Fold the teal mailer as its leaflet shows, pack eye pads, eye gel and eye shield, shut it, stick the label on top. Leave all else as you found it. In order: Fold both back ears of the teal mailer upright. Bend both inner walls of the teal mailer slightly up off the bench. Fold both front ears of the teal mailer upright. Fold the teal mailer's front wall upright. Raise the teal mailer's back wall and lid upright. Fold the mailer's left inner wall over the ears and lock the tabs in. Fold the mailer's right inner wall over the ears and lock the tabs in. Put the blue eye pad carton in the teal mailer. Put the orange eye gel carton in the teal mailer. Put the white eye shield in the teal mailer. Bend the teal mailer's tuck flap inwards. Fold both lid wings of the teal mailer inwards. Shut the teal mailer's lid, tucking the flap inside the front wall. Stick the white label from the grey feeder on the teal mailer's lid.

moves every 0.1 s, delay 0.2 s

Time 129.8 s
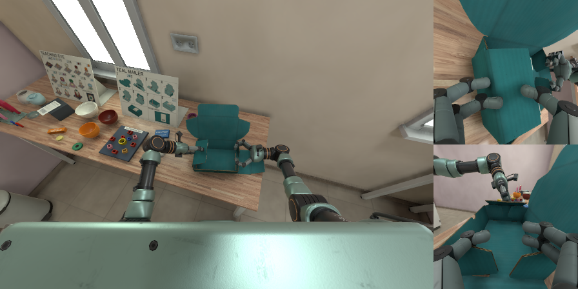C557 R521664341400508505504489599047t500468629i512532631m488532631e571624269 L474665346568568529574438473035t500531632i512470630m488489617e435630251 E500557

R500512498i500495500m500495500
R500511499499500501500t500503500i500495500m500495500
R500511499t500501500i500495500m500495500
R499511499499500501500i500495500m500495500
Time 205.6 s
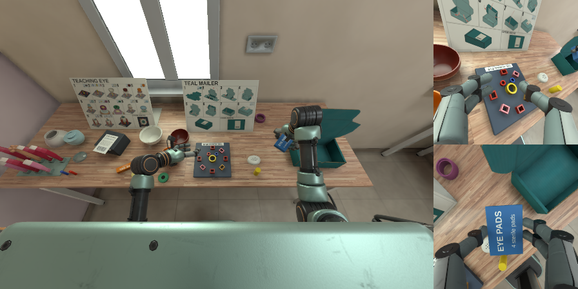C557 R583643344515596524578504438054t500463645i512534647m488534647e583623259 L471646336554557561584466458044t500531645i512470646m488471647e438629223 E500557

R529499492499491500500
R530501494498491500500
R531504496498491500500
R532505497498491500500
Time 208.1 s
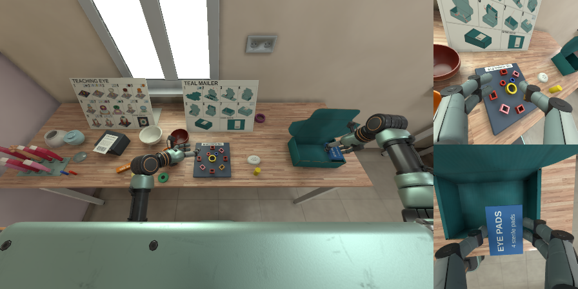C557 R642652338503599516600498495054t500463645i512534647m488534647e624594251 L470646336554557561584466458044t500531645i512470646m488471647e437629223 E500557

hold
hold
R500505508
R499513517
R498525520
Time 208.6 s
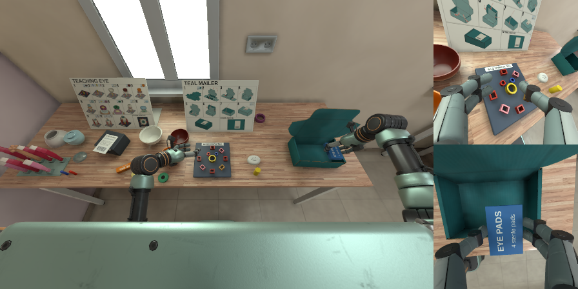C557 R642652339503599516600498495054t500463645i512534647m488534647e623595253 L470646337554557561584466458044t500531645i512470646m488471647e438629223 E500557

R498533517
R499539509
R499538502
R499533498
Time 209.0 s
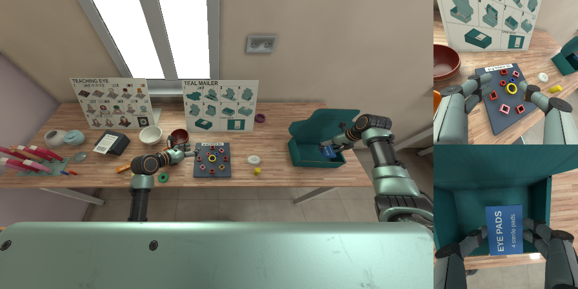C557 R642664346502599516600499495054t500463645i512534647m488534647e613603262 L470646336554557561584466458044t500531645i512470646m488471647e438629223 E500557

R499525499
R499516499500500500500
R499509499
hold
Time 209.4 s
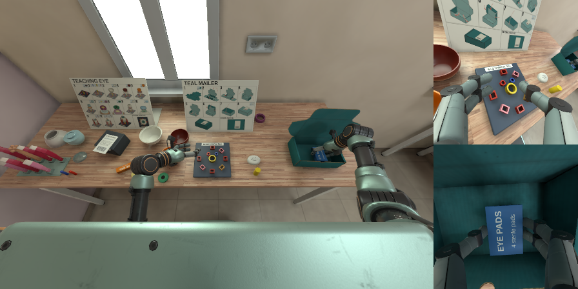C557 R642677347502599516600499495054t500463645i512534647m488534647e608606266 L470646336554557561584466458044t500531645i512470646m488471647e438629223 E500557

R500499499
hold
hold
Rt500503500i500497499
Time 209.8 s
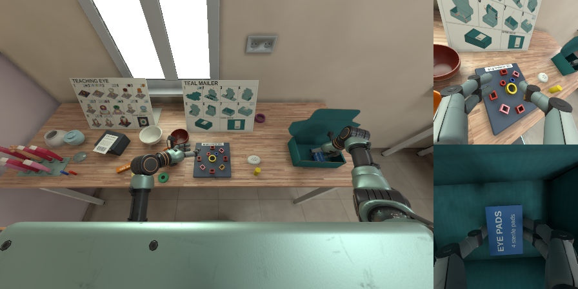C557 R642679346502599516600499495054t500463645i512534647m488534647e608606266 L470646336554557561584466458044t500531645i512470646m488471647e438629223 E500557

Rt500501500i500499500m500499500
Rt500499500i500501500m500501500
Rt500498500i500502500m500503500
Rt500497500i500504500m500504500
Rt500496500i500505500m500505500
Rt500497500i500505500
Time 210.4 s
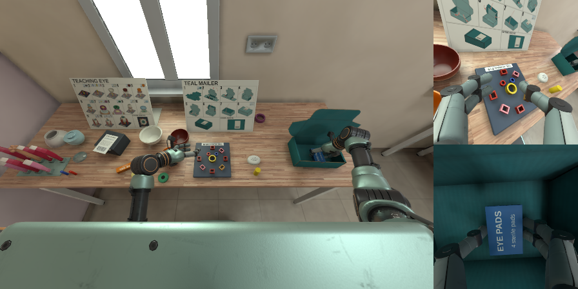C557 R642679346502599516600499495058t500461645i512536647m488536647e608606266 L470646336554557561584466458044t500531645i512470646m488471647e438629223 E500557

Rm500503500
hold
hold
R499490499 L487500498499503503500
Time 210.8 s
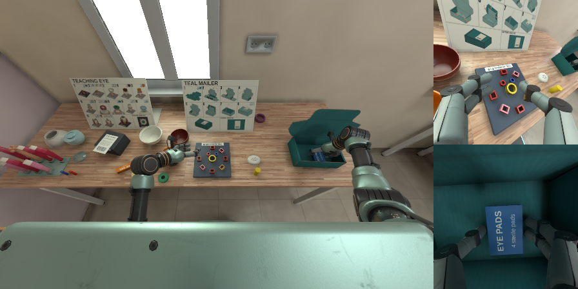C557 R642679346502599516600499495066t500458645i512541647m488540647e608606266 L470646336554557561584466458044t500531645i512470646m488471647e438629223 E500557

R499481499 L475501498498505506500
R499467499 L468501498497506507500
R498458498 L467502497497507507500
R500454491 L467502497497507508500
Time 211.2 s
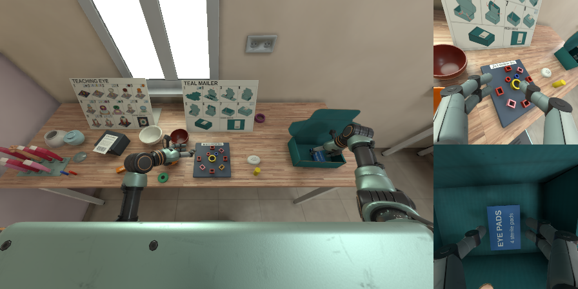C557 R642672346502599516600499495066t500458645i512541647m488541647e611604264 L462647336554563557584470454044t500531645i512470646m488471647e423628226 E500557

R499457483 L469502497497507508500
R499466479 L469501497497507508500
R499476480 L469501497498507507500
R498487488 L468502498498507507500
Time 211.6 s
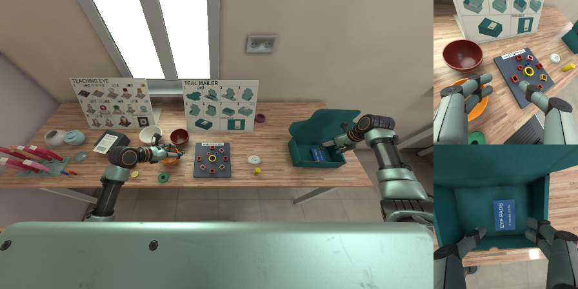C557 R642655341503599516600498495066t500458645i512541647m488541647e621597254 L449648335551571548581478446044t500531645i512470646m488471647e403622230 E500557

L468503498497506508500
R499499499 L468502498497506508500
L469502498497507508500
L469502497497507508500
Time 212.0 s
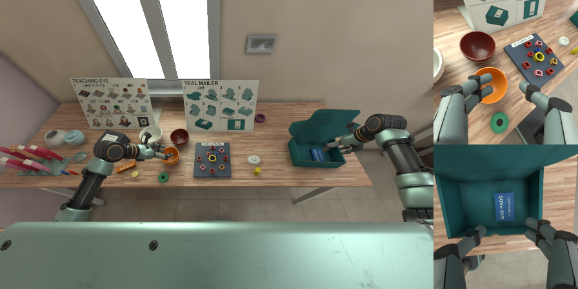C557 R641652338502599516600498495066t500458645i512541647m488541647e624594251 L435649334547578540578484439044t500531645i512470646m488471647e390613234 E500557

L469502497497507508500
L469502497497507508500
L469502497497507508500
L468502497497507508500
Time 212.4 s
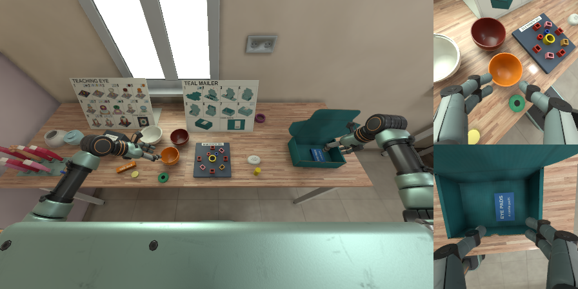C557 R641652338502599516600499495066t500458645i512541647m488541647e624594251 L422651333542585532572490432044t500531645i512470646m488471647e381606237 E500557

L468502497497507508500
L469502497498507507500
L469502497497507508500
L468501497497506508500
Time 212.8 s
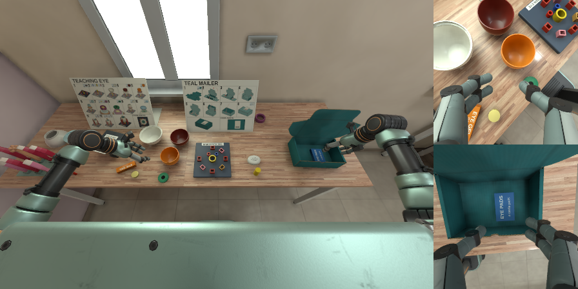C557 R641652338502599516600499495066t500458645i512541647m488541647e624594251 L409652332535591524566495425044t500531645i512470646m488471647e376600239 E500557

L469502498497506508500
L469502497497507508500
L469502497497507508500
L469502497497507508500
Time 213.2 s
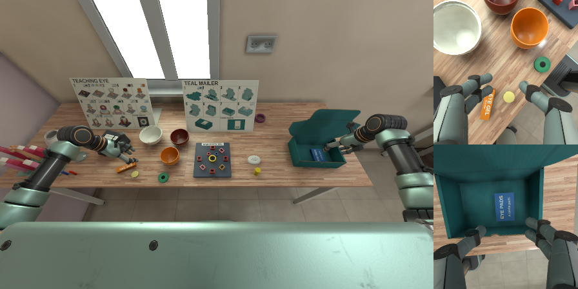C557 R641652338502599516600499495066t500458645i512541647m488541647e624594251 L396653331526595517559498419044t500531645i512470646m488471647e374597242 E500557

L470502497498507508500
L470502497498507508500
L473502497497506507500
L483501498498503505500
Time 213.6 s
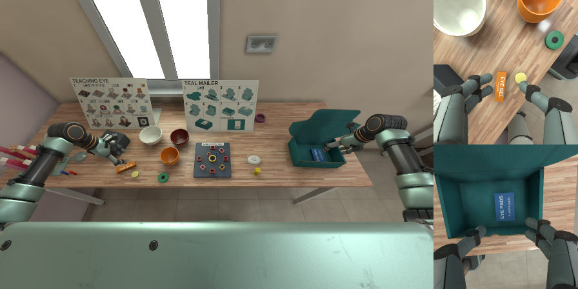C557 R641652338502599516600499495066t500458645i512541647m488541647e624594251 L382654330517598511550501413044t500531645i512470646m488471647e373595244 E500557

hold
hold
hold
hold
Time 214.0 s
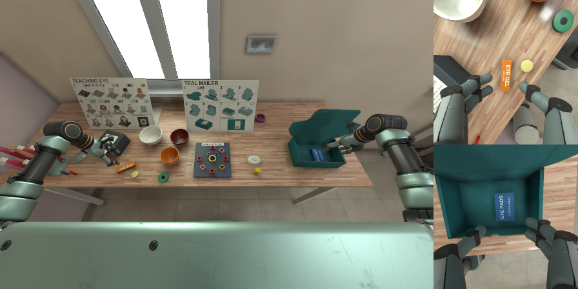C557 R641652338502599516600499495066t500458645i512541647m488541647e624594251 L378655330513599509547502412044t500531645i512470646m488471647e374596245 E500557

L499509499
L498521498
L498535497
L497543497
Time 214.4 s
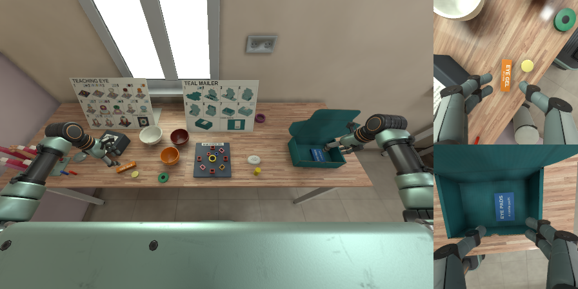C557 R641652338502599516600499495066t500458645i512541647m488541647e624594251 L377659330513599509547502412044t500531645i512470646m488471647e375598245 E500557

L498541497
L499532498
L500523499
L500515499
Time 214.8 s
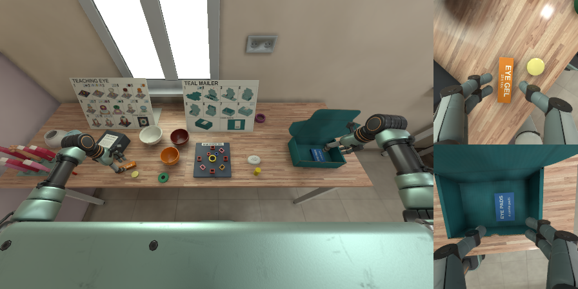C557 R641652338502599516600499495066t500458645i512541647m488541647e624594251 L377676329513599509547502412044t500531645i512470646m488471647e383606246 E500557

L500507499
hold
hold
hold
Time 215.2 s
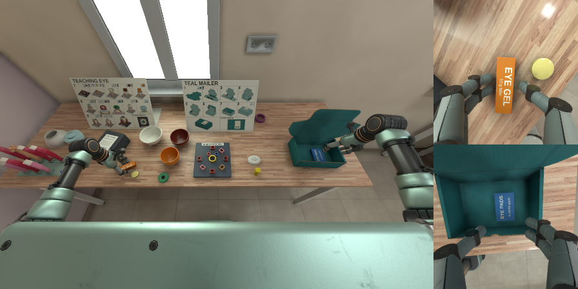C557 R641652338502599516600499495066t500458645i512541647m488541647e624594251 L377680329513599509547502412044t500531645i512470646m488471647e385608247 E500557

hold
L499499499
L499498499
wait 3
Lt500495500i500505500m500505500
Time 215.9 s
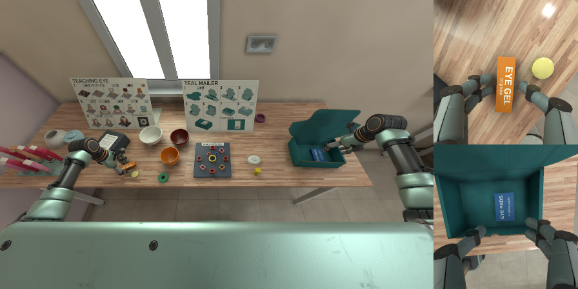C557 R641652338502599516600499495066t500458645i512541647m488541647e624594251 L377680329513599509547502412044t500531645i512470646m488471647e385608247 E500557

hold
Lt500495500m500505500
Lt500495500i500505500m500505500
Lt500495500i500505500m500505500
Lt500495500m500505500
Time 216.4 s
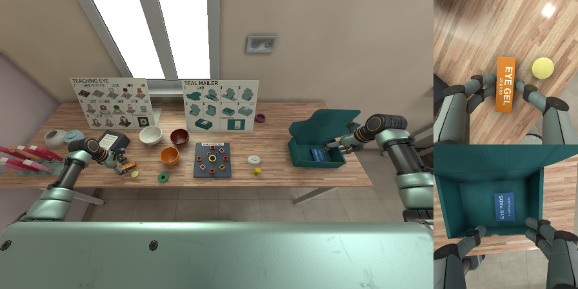C557 R641652338502599516600499495066t500458645i512541647m488541647e624594251 L377680329513599509547502412032t500525645i512475646m488476647e385608247 E500557

Lt500495500i500505500m500505500
Lt500501500i500505500m500501500
Lt500499500i500501500
Lt500495498i500502499m500504499
Lt500493498i500501499
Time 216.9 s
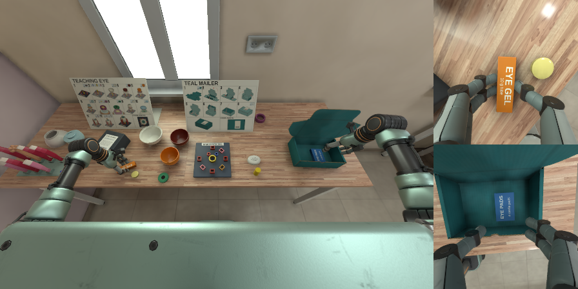C557 R641652338502599516600499495066t500458645i512541647m488541647e624594251 L377680329513599509547502412026t500523646i512480647m488479647e385608247 E500557

Li500502499
Lt500495499i500503499
hold
Lm500504499
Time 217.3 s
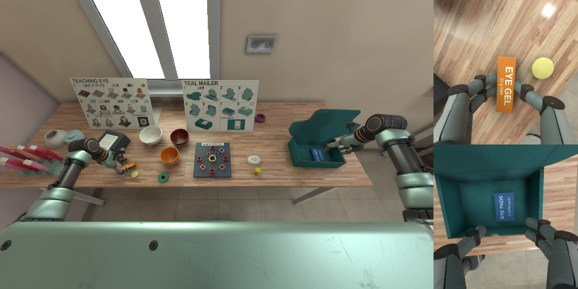C557 R641652338502599516600499495066t500458645i512541647m488541647e624594251 L377680329513599509547502412024t500521645i512479646m488480647e385608247 E500557

hold
L500497500
L500494500
L499489499
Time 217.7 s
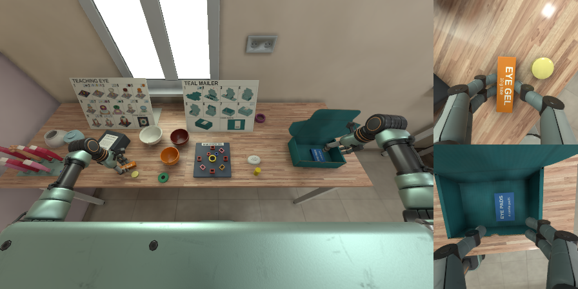C557 R641652338502599516600499495066t500458645i512541647m488541647e624594251 L377680329513599509547502412024t500521646i512479646m488480647e385608247 E500557

L500482498
L500473499
L501466500500499500500
L502461500500497499500
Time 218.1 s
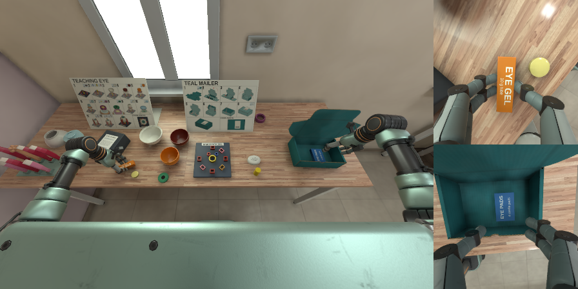C557 R641652338502599516600499495066t500458645i512541647m488541647e624594251 L377674329512599509547502412024t500521646i512479646m488480647e381605245 E500557

L509466502500488499500
L519476505500475500500
L527486509500466500500
L530491510500461500500
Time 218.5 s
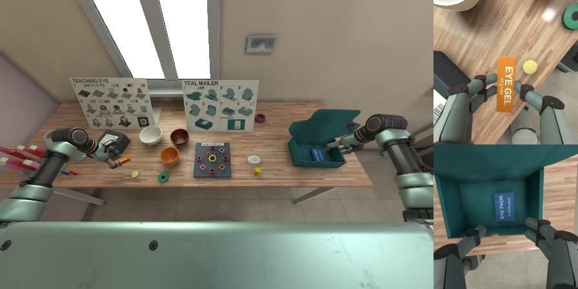C557 R641652338502599516600498495066t500458645i512541647m488541647e624594251 L379660330512599510558502419024t500521646i512479646m488480647e376599244 E500557

L531492511500459500500
L532492510500459500500
L532492510501459500500
L531493510501459500500
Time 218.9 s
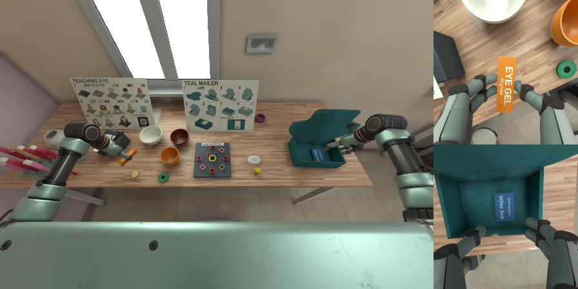C557 R641652338502599515600498495066t500458645i512541647m488541647e624594251 L392656334504599515592502462024t500521646i512479646m488480647e385609247 E500557

L532493511500458500500
L531492511500459500500
L528493509500463500500
L521494507500471500500
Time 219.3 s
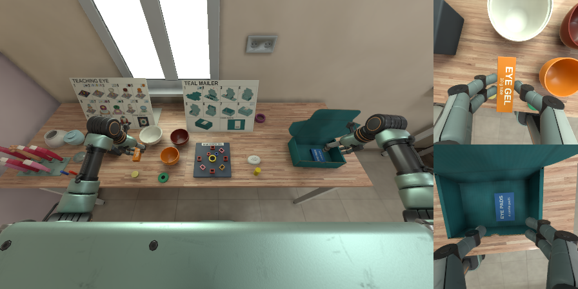C557 R641652338502599516600499495066t500458645i512541647m488541647e624594251 L405653339495599515598502521024t500521646i512479646m488480647e404620256 E500557

L512496504500482500500
hold
L500500499
R499498499
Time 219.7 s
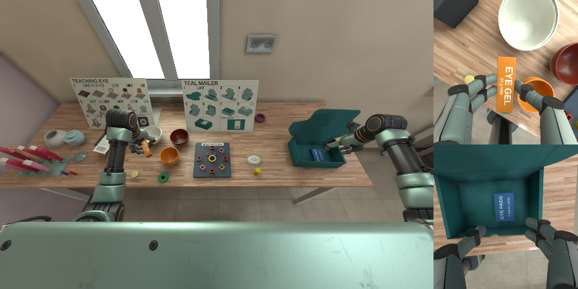C557 R641652338502599515600499495066t500458645i512541647m488541647e624594250 L412651342490599512584502555024t500521646i512479646m488480647e414623261 E500557

hold
hold
hold
L499499499 B500495496
B501486488
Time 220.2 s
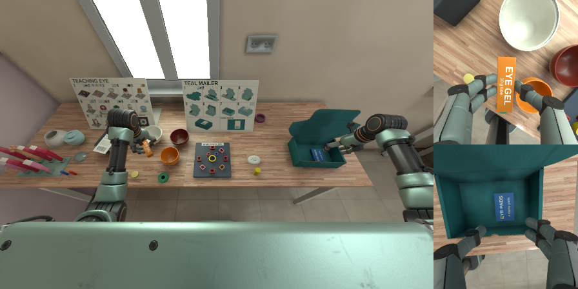C557 R641652338502599515600499495066t500458645i512541647m488541647e624594251 L413652342490599512584502554024t500521646i512479646m488480647e414623261 E500557

B501476479
B501466471
B500457464
B500449457
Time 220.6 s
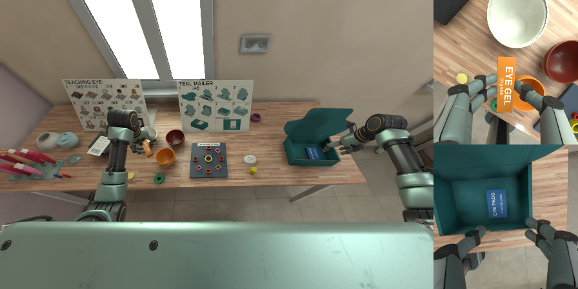C557 R642651338503599515600498495066t500458645i512541647m488541647e628594249 L413652342490599512584502554024t500521646i512479646m488480647e419623262 E500557

B500444452
B500438445
B500435443
B500430439
